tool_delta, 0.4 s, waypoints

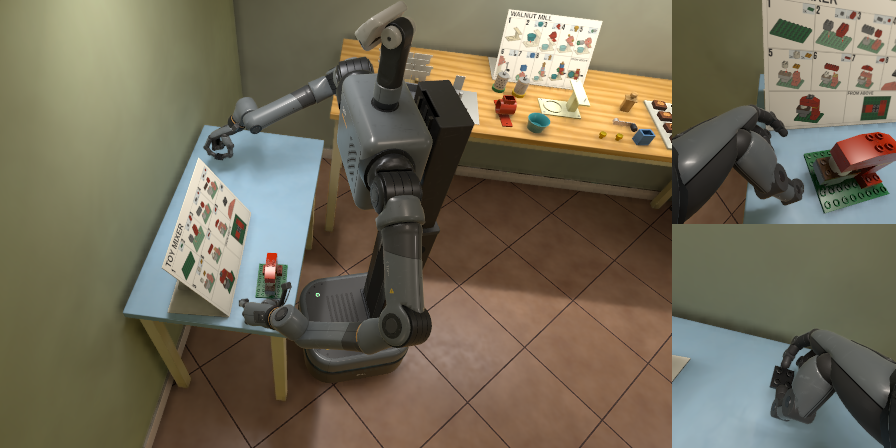R -349 1244 1273, -3 92 -39, -96 8 28, 14, tips 17 24 108, 26 66 109, 6 44 65, -13 42 58. L -137 1262 670, 4 76 64, 99 -12 8, 45, tips 17 -4 122, 27 -88 123, 6 -44 75, -13 -40 67. Base. Camera 1328, 6 79 62, 100 -7 0

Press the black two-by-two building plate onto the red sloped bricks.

R555418489498501504486t501509497i499490495m500501499r500500499 L500500500500500500501t500500501i500500500m500500500r500500499 B500500500
